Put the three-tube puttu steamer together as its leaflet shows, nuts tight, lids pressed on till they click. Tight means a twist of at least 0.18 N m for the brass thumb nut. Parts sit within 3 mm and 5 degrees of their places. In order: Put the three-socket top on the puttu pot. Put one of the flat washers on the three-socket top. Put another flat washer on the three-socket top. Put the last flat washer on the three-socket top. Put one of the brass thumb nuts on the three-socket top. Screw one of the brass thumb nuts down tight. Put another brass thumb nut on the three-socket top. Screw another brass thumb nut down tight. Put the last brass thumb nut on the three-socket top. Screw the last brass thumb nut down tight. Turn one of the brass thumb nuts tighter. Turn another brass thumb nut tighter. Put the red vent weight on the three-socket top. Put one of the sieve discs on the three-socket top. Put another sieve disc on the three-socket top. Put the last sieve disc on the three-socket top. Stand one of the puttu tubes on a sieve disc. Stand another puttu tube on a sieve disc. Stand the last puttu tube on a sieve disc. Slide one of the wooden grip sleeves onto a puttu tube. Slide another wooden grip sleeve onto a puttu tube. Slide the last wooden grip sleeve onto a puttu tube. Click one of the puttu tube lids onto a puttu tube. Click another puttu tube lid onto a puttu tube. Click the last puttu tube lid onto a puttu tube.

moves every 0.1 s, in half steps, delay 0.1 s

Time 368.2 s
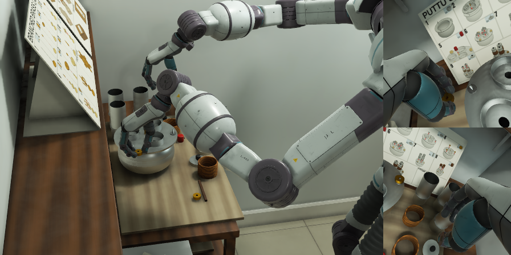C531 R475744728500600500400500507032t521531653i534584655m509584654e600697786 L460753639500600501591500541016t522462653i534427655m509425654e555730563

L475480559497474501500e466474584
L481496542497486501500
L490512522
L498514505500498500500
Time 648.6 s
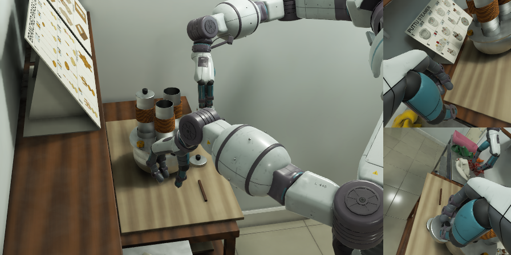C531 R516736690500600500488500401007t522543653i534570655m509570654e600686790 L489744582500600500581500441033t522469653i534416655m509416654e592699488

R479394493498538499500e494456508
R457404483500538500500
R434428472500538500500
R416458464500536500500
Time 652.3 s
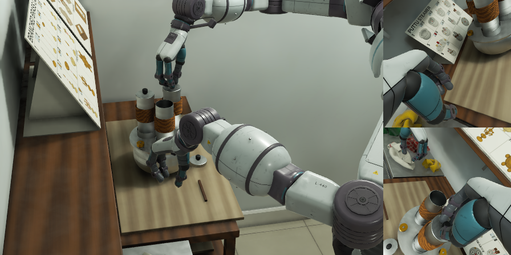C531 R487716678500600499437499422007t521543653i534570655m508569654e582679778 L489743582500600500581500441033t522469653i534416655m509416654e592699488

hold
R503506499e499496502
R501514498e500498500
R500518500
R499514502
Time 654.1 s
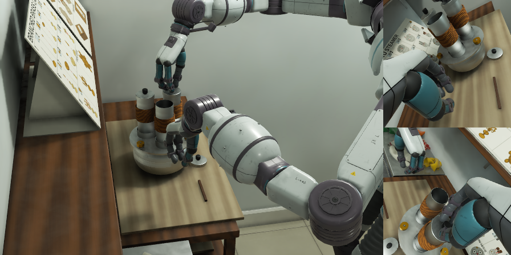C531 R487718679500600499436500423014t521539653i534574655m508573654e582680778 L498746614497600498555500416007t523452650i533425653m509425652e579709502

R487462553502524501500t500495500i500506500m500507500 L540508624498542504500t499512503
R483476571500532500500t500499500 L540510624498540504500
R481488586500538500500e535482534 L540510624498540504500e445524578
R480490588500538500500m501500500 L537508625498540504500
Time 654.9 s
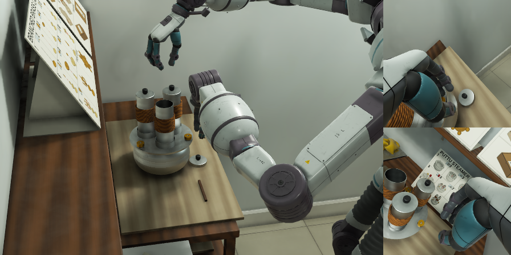C531 R480711709500600500408500461024t521536653i534580655m509580654e594674789 L514752662491600500501500400023t521464653i533420655m509420654e559720535

R480492583502536501500e521486516 L511584558501518503500
R482494578502534501500e518484515 L494596522502508501500
R484492563502530501500 L481592498
R489494543502522501500 L477574494
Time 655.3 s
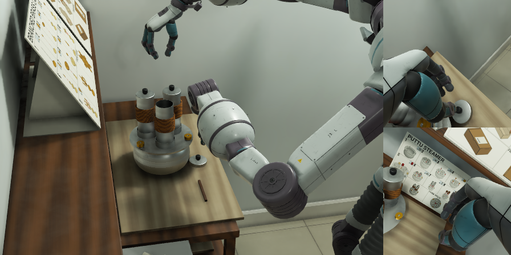C531 R476710725500600500401500484024t521536653i534580655m509580654e598671792 L514769670490600501493500400023t521464653i533420655m509420654e560727542

R494494523 L477550496
L483534499
L492518498
hold
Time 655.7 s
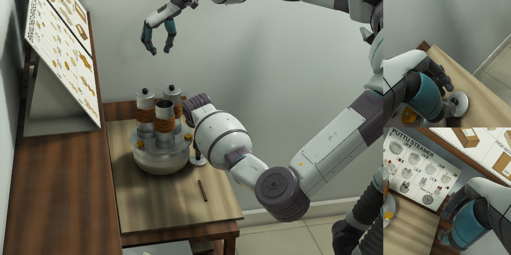C531 R476709729500600500401500489024t521536653i534580655m509580654e598671792 L510777670490600501493500400023t521464653i533420655m509420654e562729544

hold
L500500500
hold
L499508502
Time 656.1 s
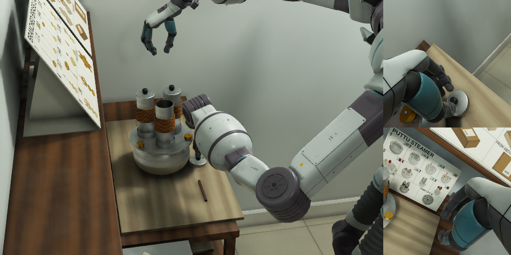C531 R476709728500600500401500488024t521536653i534580655m509580654e598671792 L510777670490599501493501400023t521464653i533420655m509420654e562729543

L498522504499500502500
L501532503
L499532502
L500522500
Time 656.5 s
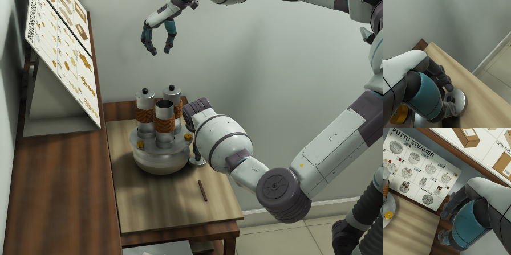C531 R476709728500600500401500488024t521536653i534580655m509580654e598671792 L510782670489599501493500400023t521464653i533420655m509420654e563731544

hold
hold
R500502500
hold
L500502500498500499500t500498500i500502500m500502500
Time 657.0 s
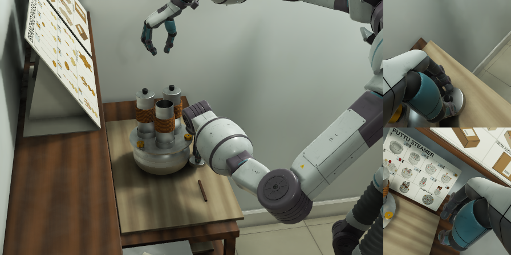C531 R476709728500600500401500488024t521536653i534580655m509580654e598671792 L510783670489599501493500400023t521464653i533421655m509420654e563732544

Lt500494500i500505500m500505500
hold
Lt500495500i500506500m500505500
Lt500501500i500507500m500505500
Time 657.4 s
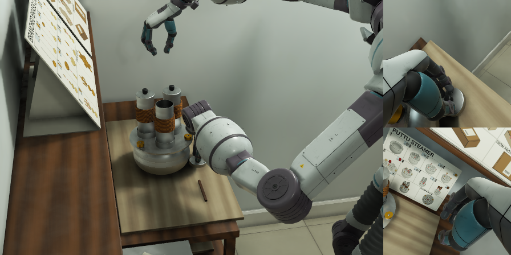C531 R476709728500600500401500488024t521536653i534580655m509580654e598671792 L510783670490599501493500400016t521460654i533424655m509425654e563732545

Li500507499m500505500
Li500508499m500505500
Li500507500m500505500
Li500505500m500499500
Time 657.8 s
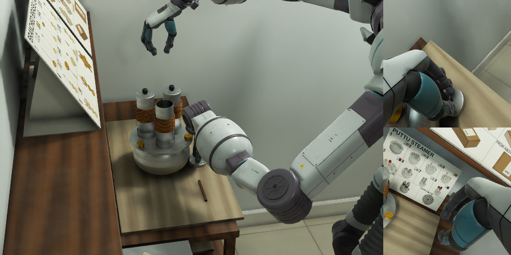C531 R476709728500600500401500488024t521536653i534580655m509580654e598671792 L510783670490599501493500400010t521462654i534431655m509431655e563732545

Lt500493499i499501499m500501499
Lt501488497i499501498m500503498
Lt501485496i499503497m500505497
L500500500i499505498
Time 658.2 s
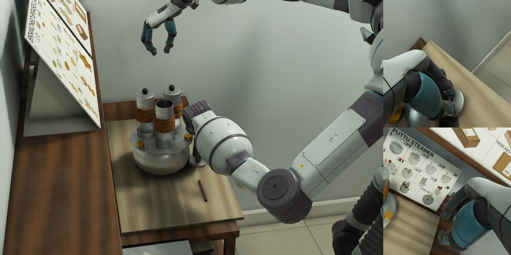C531 R476709728500600500401500488024t521536653i534580655m509580654e598671792 L510783670490599500493500400008t521460653i533432654m509431654e563732545

L505486502i499506498m499507497
L513470501
L525450503t501492498i499504499m499505498e493482486
L535436501e492478483
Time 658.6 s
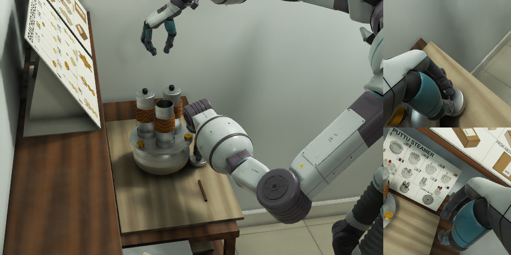C531 R475709728500600500401500488024t521536653i534580655m509580654e598671792 L512780670489599500493500400006t521459653i534433654m509431654e562730543

L534414502e487472485
L526398501t501490497m500505498e480468491
L512386503t501489497i499505498m500506498e471460496
L505384502t501488497e467456500
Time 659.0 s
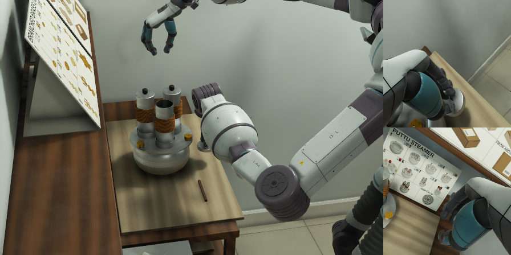C531 R476709728500600500401500488024t521536653i534580655m509580654e598671792 L518761670489599500493500400007t522459653i533433655m509431654e559724541

L502382501m500507497e465452504
L500382500501496498500
L494390499500478500500
L486400496498460499500
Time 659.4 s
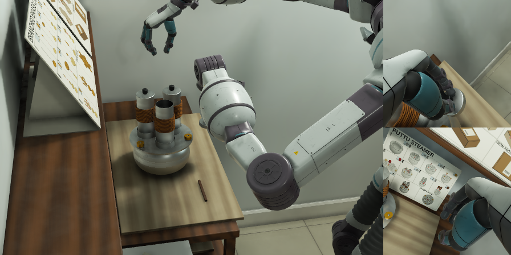C531 R476709728500600500401500488024t521536653i534580655m509580654e598671792 L518738671489599501495500400006t522459653i534433654m509431655e552714542

L476410491498448499500
L462416487500446500500
L449428481500446500500
L436438477500446500500
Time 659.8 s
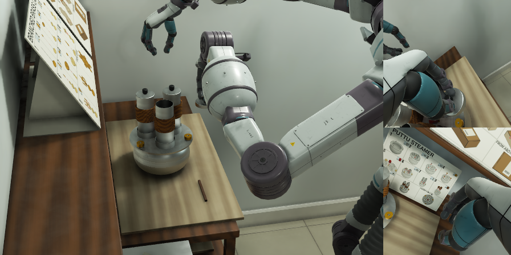C531 R476709728500600500401500488024t521536653i534580655m509580654e598671792 L513720668490599496530500405006t522459653i534433654m509431655e548708543

L425454472500446500500
L417466469499446502500
L415478465499446502500
L415486465499448502500
